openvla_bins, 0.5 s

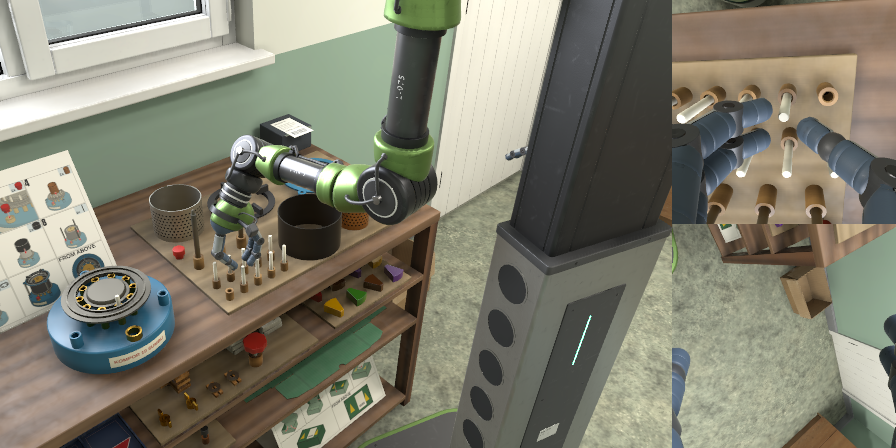R 429 -91 1359, -29 41 87, -39 -88 28, 126, tips 0 -75 146, 12 74 147, -12 74 147. L -203 77 1312, 6 82 56, -82 37 -45, 17, tips 0 17 145, 12 -16 147, -12 -16 146. Base. Camera 909, 3 -82 -57

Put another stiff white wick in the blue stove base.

128 128 128 128 128 128 255 128 128 128 128 128 128 128 128 128 128 131 130 128 128 128 33 128 128 128 128 128 128 128 128 128 128 128 128
